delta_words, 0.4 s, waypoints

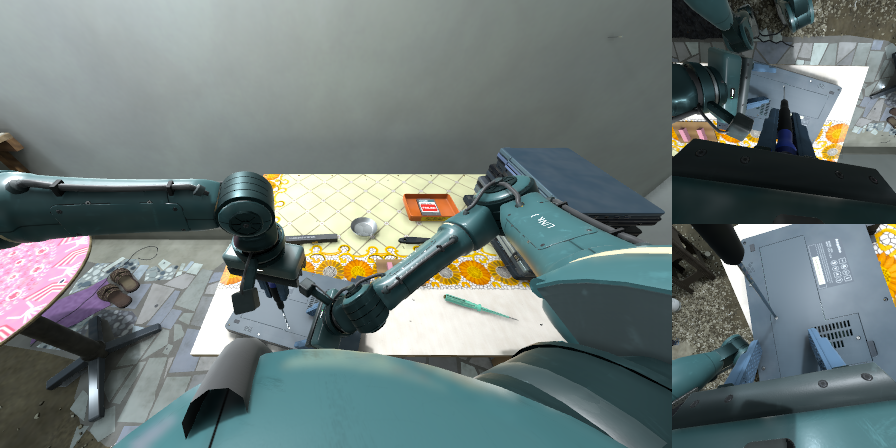R -67 534 201, -55 82 15, 25 -1 97, 66. L -108 383 209, -1 100 0, -98 -1 21, 17. Base. Head -20 45. Camera 573, 0 71 71, 100 0 0

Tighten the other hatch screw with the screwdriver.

R down 3 away 1 tipaway 1 cw 1 L right 1 down 1 cw 35 close 17 B500500500
